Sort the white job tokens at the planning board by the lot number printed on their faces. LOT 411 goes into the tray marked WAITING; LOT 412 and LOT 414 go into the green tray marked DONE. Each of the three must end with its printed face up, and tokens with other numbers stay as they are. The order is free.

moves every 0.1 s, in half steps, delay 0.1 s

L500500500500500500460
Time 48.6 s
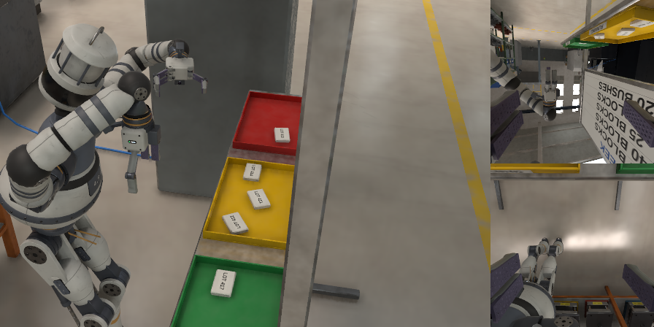C536 R448708513500600500483500401120e395683486 L461706611512510401599505513120e412731711

L505502495501500496460
L512504486504500489460
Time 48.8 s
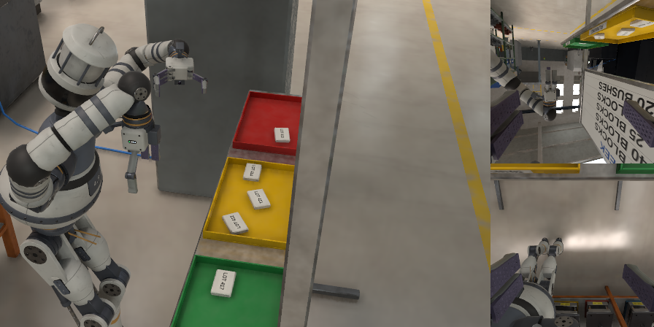C536 R448708513500600500483500401120e395683486 L461706611512510401599504513120e412731711

L520510475509502478500
L529514465515502467460
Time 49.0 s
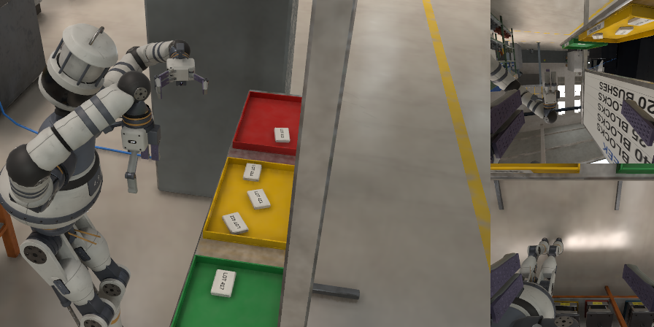C536 R448708513500600500483500401120e395683486 L463706609512511401599499512110e413730710

L534516458518504457465
L538514456521504450500
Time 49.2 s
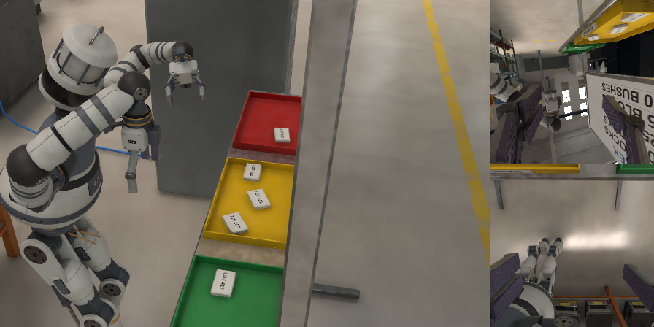C536 R448708513500600500483500401120e395683486 L466708605513515402598486510073e417727709

L536516458522506448500
L536516460522508448500
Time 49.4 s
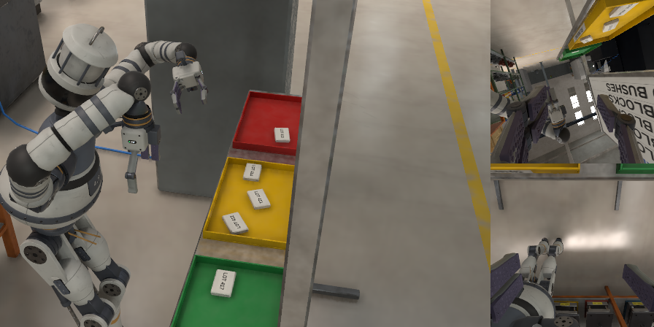C536 R448708513500600500483500401120e395683486 L470709601514520403594468507065e422724706

L532516461523510450500
L533514463525510450500
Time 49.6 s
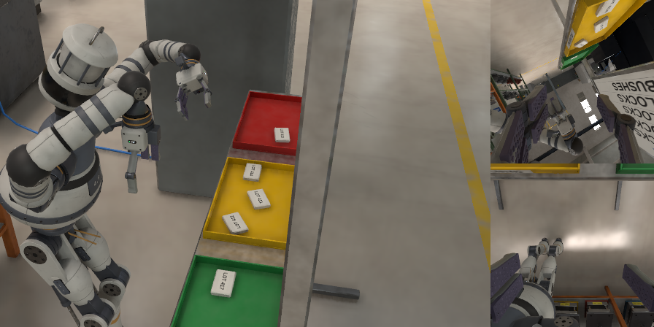C536 R448708513500600500483500401120e395683486 L473711597514525404587451500065e426721703

L531512465525510450500
L531512465523512450500
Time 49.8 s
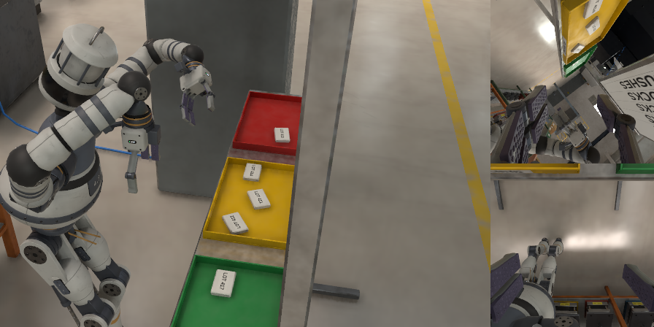C536 R448708513500600500483500401120e395683486 L476712593515531406577437492065e430717700

L529514465525514450500
L529514465525516450500e537482464
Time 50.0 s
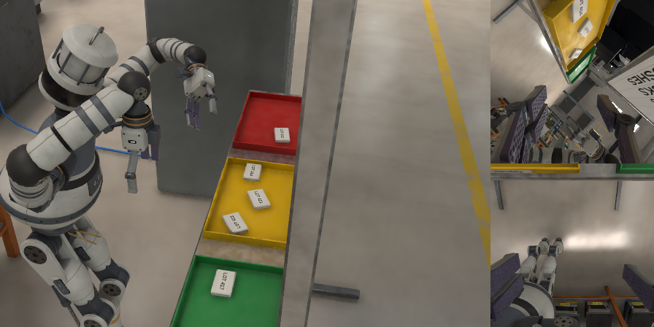C536 R448708513500600500483500401120e395683486 L480714589516535408564425483065e434715697

L529512467525518452500e539484462
L530512469525520452500
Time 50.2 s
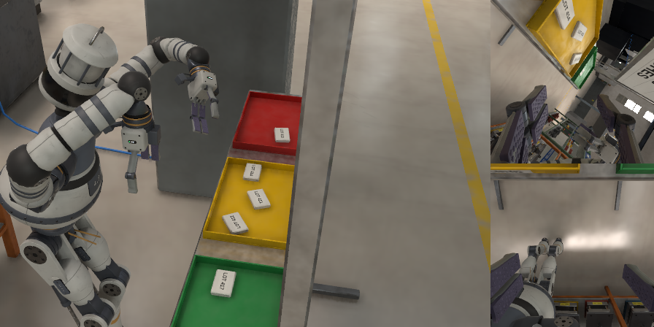C536 R448708513500600500483500401120e395683486 L482715585517540410549417472065e438713693

L527510467525520454500
L527512467525520454500
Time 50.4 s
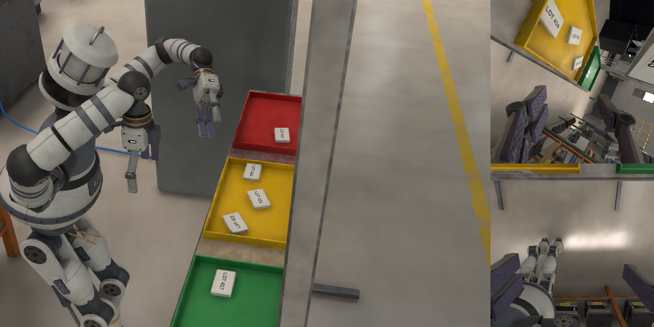C536 R448708513500600500483500401120e395683486 L485716582518545413532413462065e441711689

L527512467525522454500
L528512469526524456500
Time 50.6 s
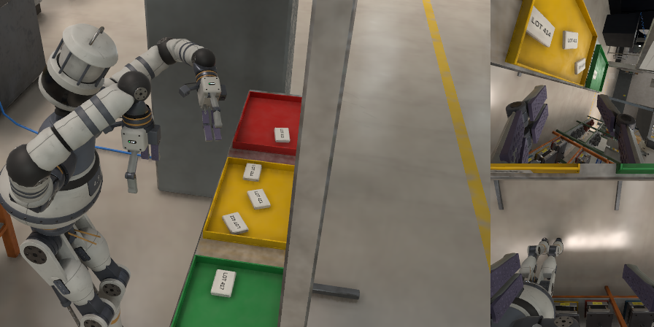C536 R448708513500600500483500401120e395683486 L488717579519550415515413452065e444709684

L528512469526526458500
L527512467526526458500
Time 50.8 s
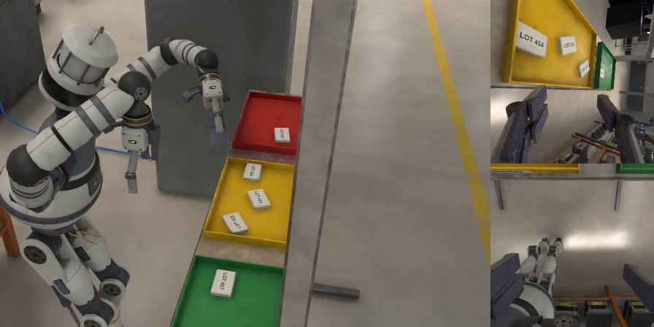C536 R448708513500600500483500401120e395683486 L491719576519555418497417444065e447708680

L527512467526528458500
L527512467526528458500e526498447
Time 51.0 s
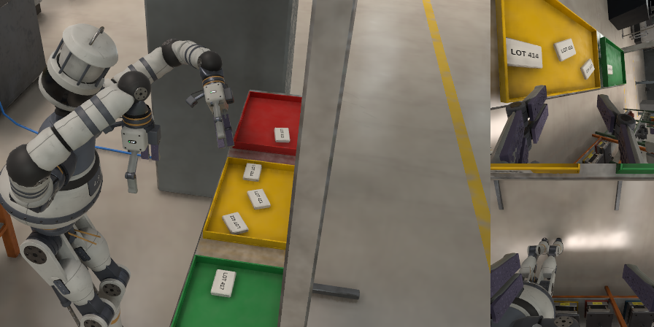C536 R448708513500600500483500401120e395683486 L494720572520559422479424438065e450706675

L529514467526530460500e526500445
L531512465526530460500e521494442
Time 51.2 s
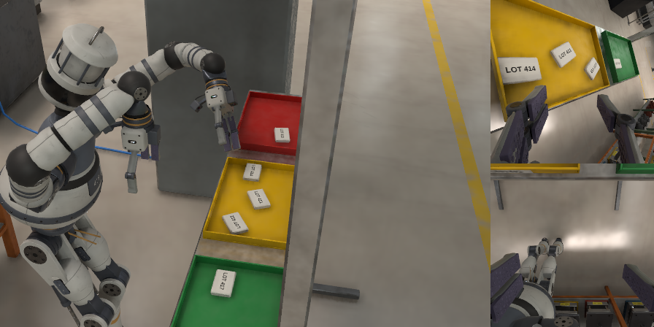C536 R448708513500600500483500401120e395683486 L497721569521563425462435435065e452706669

L531514465526532462500
L529510463526532462500
